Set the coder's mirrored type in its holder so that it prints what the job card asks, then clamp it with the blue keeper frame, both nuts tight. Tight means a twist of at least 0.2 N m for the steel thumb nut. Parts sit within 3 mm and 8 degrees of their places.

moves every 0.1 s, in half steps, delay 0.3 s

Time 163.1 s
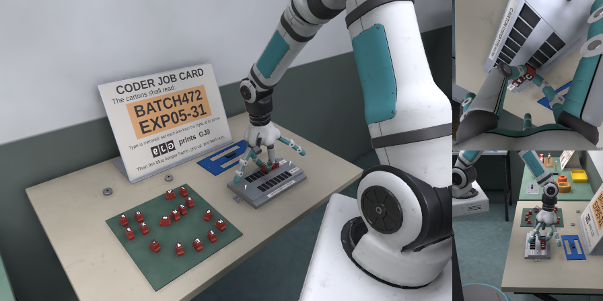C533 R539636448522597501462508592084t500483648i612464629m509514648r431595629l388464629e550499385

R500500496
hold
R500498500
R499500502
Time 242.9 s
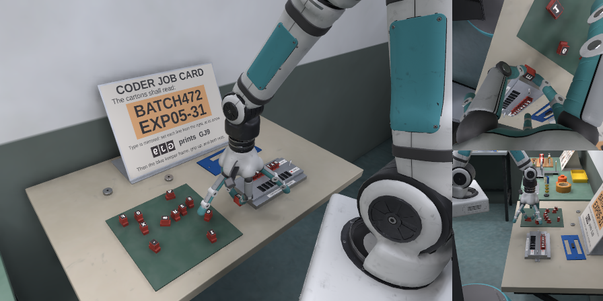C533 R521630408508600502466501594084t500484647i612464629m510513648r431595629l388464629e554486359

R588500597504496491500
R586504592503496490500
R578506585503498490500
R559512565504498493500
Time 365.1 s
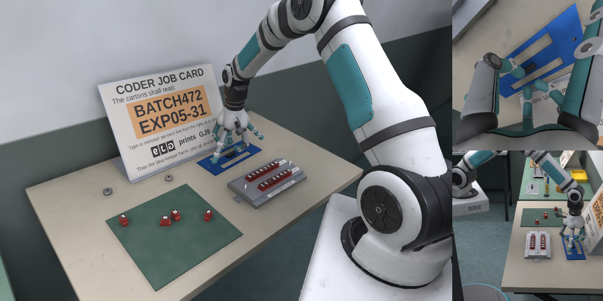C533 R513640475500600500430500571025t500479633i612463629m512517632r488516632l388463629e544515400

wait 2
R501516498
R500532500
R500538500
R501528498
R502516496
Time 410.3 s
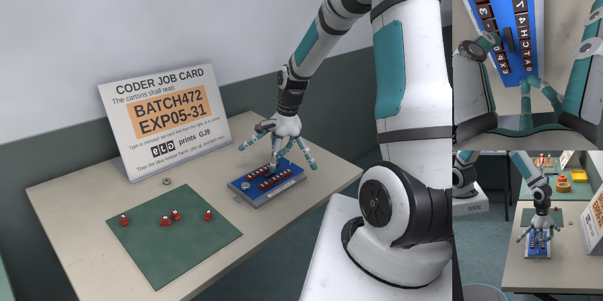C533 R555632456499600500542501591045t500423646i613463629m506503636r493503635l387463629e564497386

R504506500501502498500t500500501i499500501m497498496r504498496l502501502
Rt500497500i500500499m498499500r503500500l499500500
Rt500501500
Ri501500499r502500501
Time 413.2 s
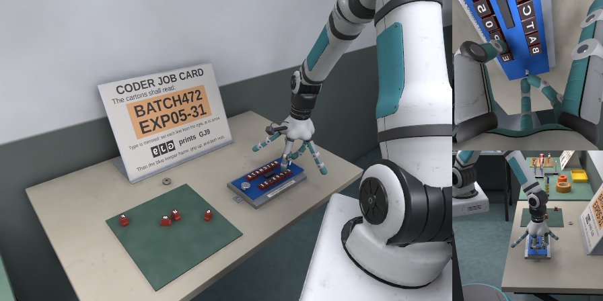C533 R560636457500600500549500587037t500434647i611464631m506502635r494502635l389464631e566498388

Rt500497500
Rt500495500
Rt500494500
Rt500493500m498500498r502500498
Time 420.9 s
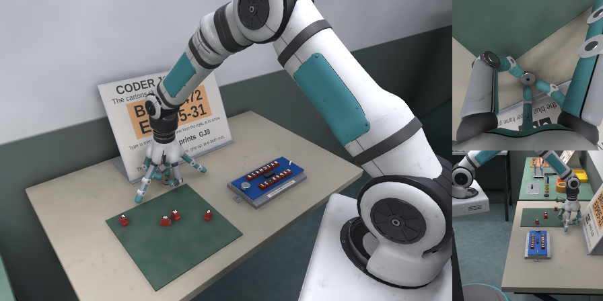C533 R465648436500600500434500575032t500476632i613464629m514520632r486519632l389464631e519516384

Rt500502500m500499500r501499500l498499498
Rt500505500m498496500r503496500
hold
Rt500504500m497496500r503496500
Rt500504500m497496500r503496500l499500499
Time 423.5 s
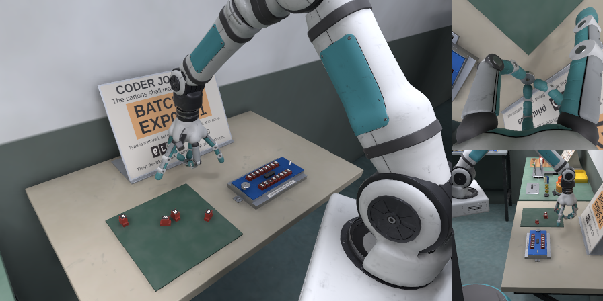C533 R487632441500600500458500591020t500482633i598468640m511515632r490515633l407470643e535502380

R618498527501542498500
R618500527501542498500
R616500526500544500500
R617498524500544500500
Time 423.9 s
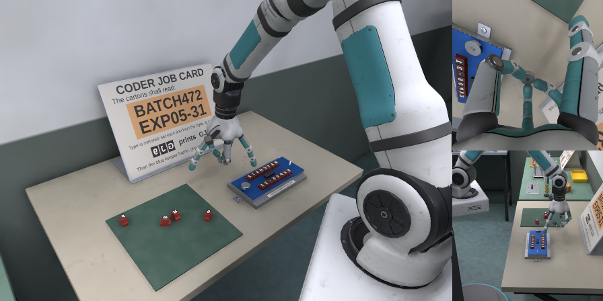C533 R512632446499600500489500599020t500482633i593470644m511515632r490515633l411471645e546498382

R617496524501542498500
R617498524499542497500
R613500524499542497500
R605504523501538498500
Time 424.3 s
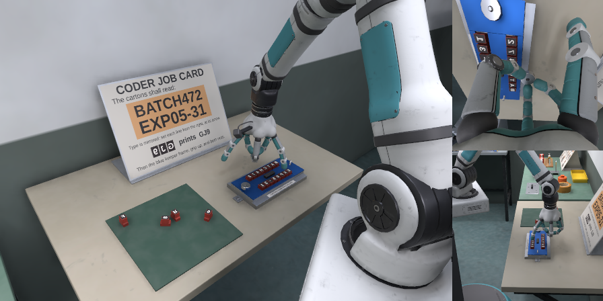C533 R537632452499600500521500598020t500482633i592470644m511515633r490515633l411471645e557496383

R575514515501526498500
R543522508501516498500
R517516502
hold
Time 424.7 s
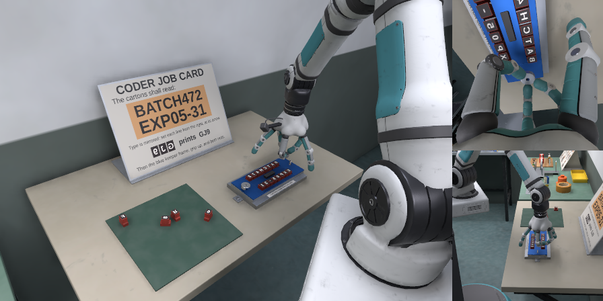C533 R559634457499600500548501588020t500482633i592470644m511515633r490515633l411471645e566497387

R499500497
hold
hold
hold
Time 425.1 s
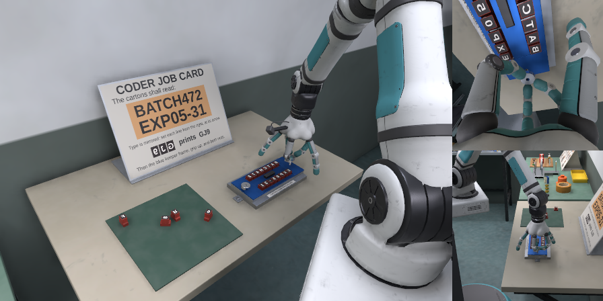C533 R561636457500600500549500587020t500482633i592470644m511515633r490515633l411471645e566498388

hold
hold
R499496497
hold
R499498497
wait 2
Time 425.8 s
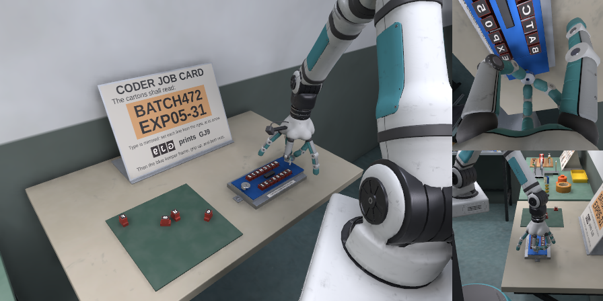C533 R560636457500600500549500587020t500482633i592470644m511515633r490515633l411471645e566498388

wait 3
R501500498
R502502496
R502504496
R501504498i499500500m496496496r502495496
R501504498
R501502498
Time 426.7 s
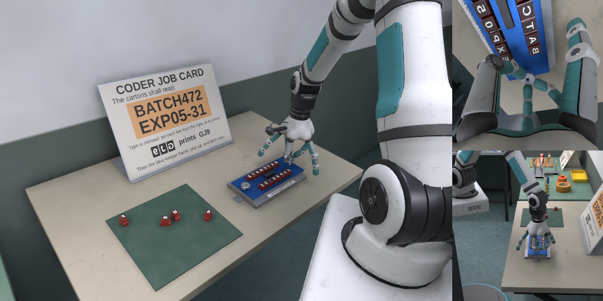C533 R560636457500600500549500587020t500482633i592470644m511515633r490515633l411471645e566499388

R501504498i498501500m496496497
R501504498
R501506498
R501508498
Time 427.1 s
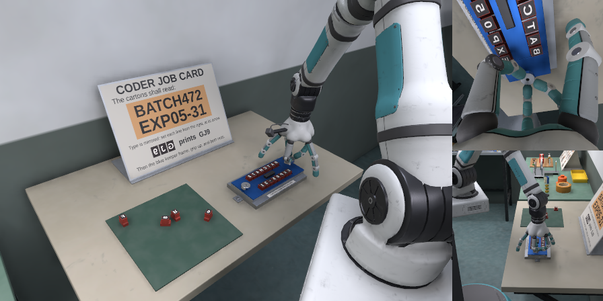C533 R561637457500600500549500587021t500482633i590471645m511515632r489515632l411471645e566499389

R501506498
R501504498
R501504498
hold
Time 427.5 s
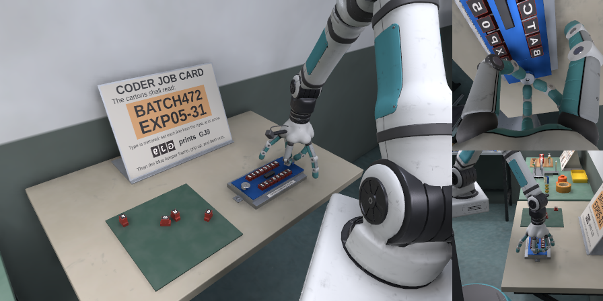C533 R561639457500600500549500587021t500482633i588472645m511515633r489515633l411471645e566500390

R501502498
hold
hold
Rt500503498m499498499r502498499
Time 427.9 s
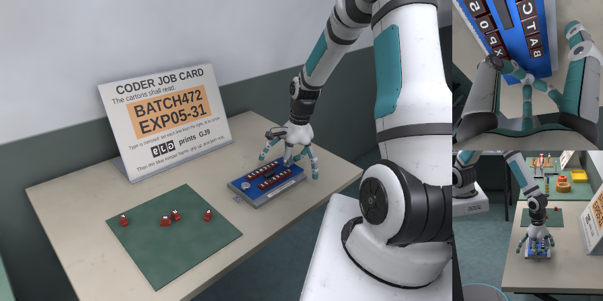C533 R561640457500600500549500587021t500481633i588472645m511515632r489514632l411471645e566500390

Rt500500501m500499500r500499500
Rt500499500m500501500r500501500
Rm501501500r499501500
Rt500498500m501502500r499502500
Rt500498500i502499499l498500499
Rt500496500i504499498m502502500r498502500l496499498
hold
Rt500499500i510497495r499502500l490496494
Ri515495491l488496493
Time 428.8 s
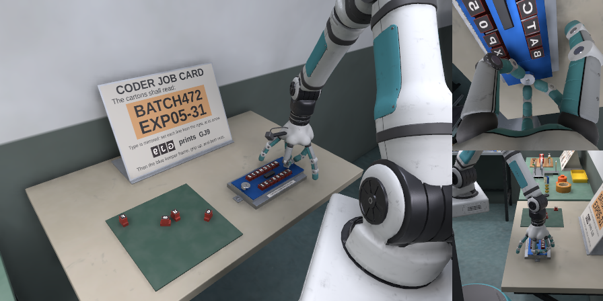C533 R561640457500600500549500587026t500478632i591471644m512517632r487516632l409471644e566500391

Rl484495490
Ri510496493l488496491
Ri507497494l492497493
Ri506498495l496499497
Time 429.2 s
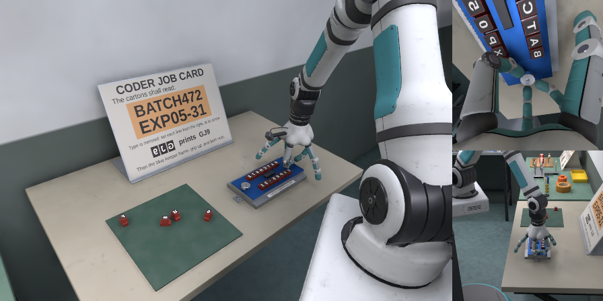C533 R561640457500600500549500587028t500478632i603467637m513518632r487518632l396466637e566500391

Ri505499496l498499498
R499488497l496499496
R499470497
R501460498
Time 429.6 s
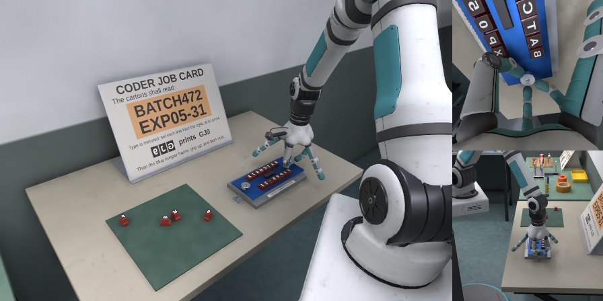C533 R561640457500600500549500587028t500478632i612464630m513518632r487518632l390464632e566500391

R501462498
R501474498
R500488500
R500496500
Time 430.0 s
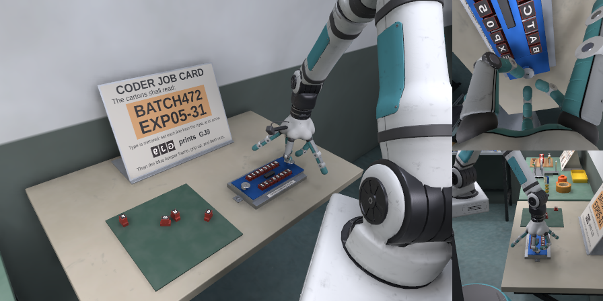C533 R561633457500600500549500587028t500478632i613464629m513518632r487518632l388463629e566497387

hold
hold
Rt500497503i498500501m502503503r499502503l501500501
Rt500483512i492502507m510514512r490514512l507502507
Rt500460517i483505512m524534517r476534517l517506512
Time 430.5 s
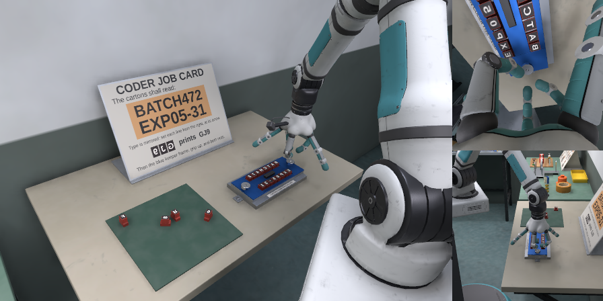C533 R561632457500600500549500587028t500478632i613464629m513518632r487518632l388463629e566497386

Rt500447512i477507515m531543512r469543512l523508515
Rt500452502i480507512m527538503r473538503l520507512
Rt500470497i488504506m518525497r482525497l512504506
Rt500487497
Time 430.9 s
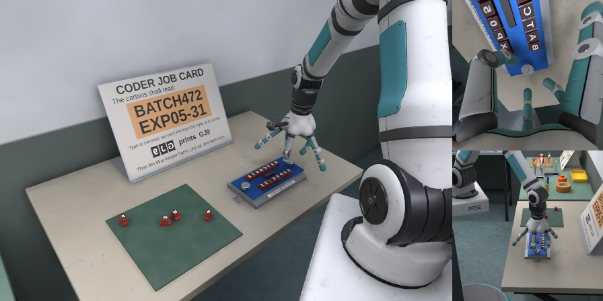C533 R561632457500600500549500587103t500440650i598468641m534548650r466548650l402468640e566497386

hold
hold
R501498498500472500500t500504499i497501500m499498499r501498499l503501500
R501500498500442500500t500508500i493502500m497495499r503495499l507502500
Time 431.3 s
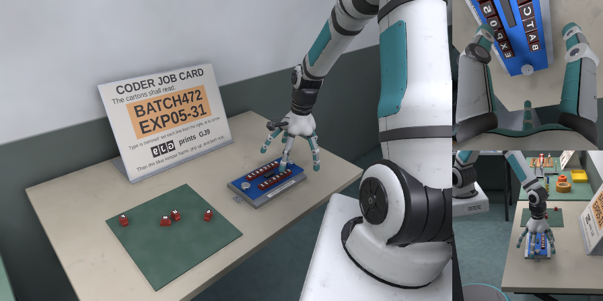C533 R561632457500600500549500587158t500410647i586472647m552572647r448572647l414472647e566497386

R501500498499424502500t500510500i491503500m495493500r505493500l509503500
R501500498500414500500t500510500i490503500m494492500r506492500l510503500
R501500498500408500500t500508500i490503500m494492500r506492500l510503500
R499500497500406500500t500506500i490503500m494491500r506491500l510503500
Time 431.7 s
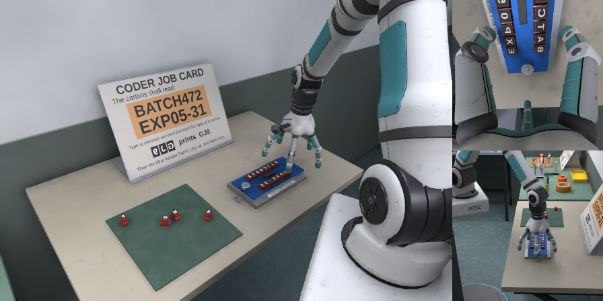C533 R561632457500600500507500600146t500420647i577475647m548566647r452566647l423475647e567497386

R499500497500406500500t500505500i490503500m494491500r506491500l510503500
R499500497500408500500t500505500i490504500m493491500r507491500l510503500
R500500500500408500500t500506500i490504500m493491500r507491500l511504500
R500500500500408500500t500507500i490504500m493491500r507491500l511504500
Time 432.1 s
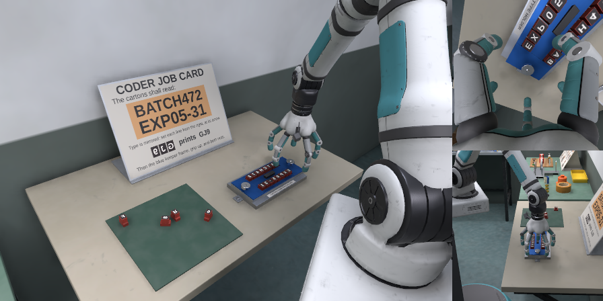C533 R561633457500600500448500586126t500428647i566478647m541557647r459557647l434478647e567497386

R501500498500406500500t500508500i489503500m493491500r506491500l511504500
R501500498502406501500t500509500i489503500m493491500r507491500l511503500
R501500498502408501500t500509500i489503500m493491500r507491500l511503500
R501498498500408500500t500508500i489504500m493490500r507490500l511503500
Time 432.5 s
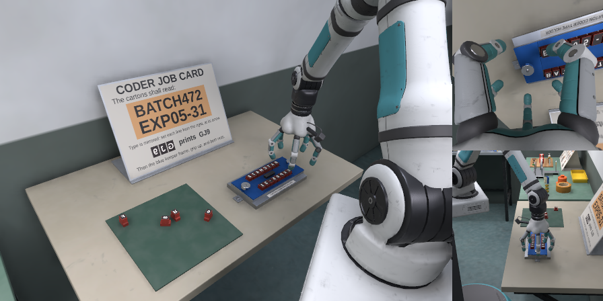C533 R560633457500600500405500532102t500436647i554483647m533546647r467546647l447483647e566497387

R499498497500406500500t500509500i489504500m493490500r507490500l511504500
R499500497500406500500t500510500i489504500m493490500r507490500l511504500
R501500498500408500500t500511500i489504500m493491500r507490500l511504500
R501500498500408500500t500511500i488504500m493491500r507490500l512504500
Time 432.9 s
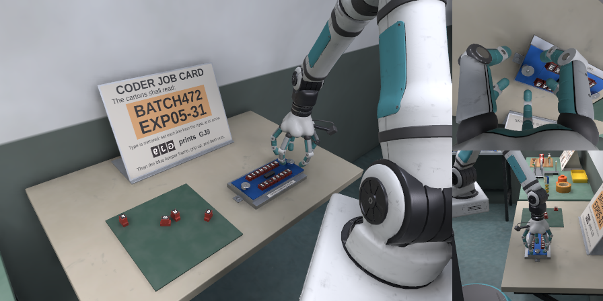C533 R560633457500600500407500464076t500447647i541487647m525535647r475535647l459487647e567497387

R501500498500412500500t500511500i488504500m493490500r507490500l512504500
R499500497502418501500t500511499i494502499m497495499r504495499l506502499
R501500498502434501500t500511499i495501499m497495499r503496499l505502499
R501498498500454500500t500511500
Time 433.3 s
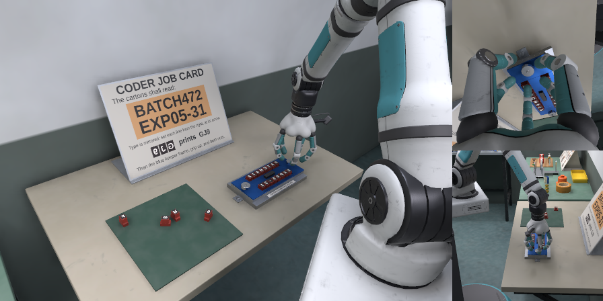C533 R561634457500600499450499413048t500461647i528491647m517524647r483523647l473491647e566498387

R500498500500476500500t500502499i495501498m497496498r503496498l504501498
Rt500510496i482506492m489485492r511485492l517505492
Rt500502500i500500501m500500501r500500501l500500501
Ri504499502
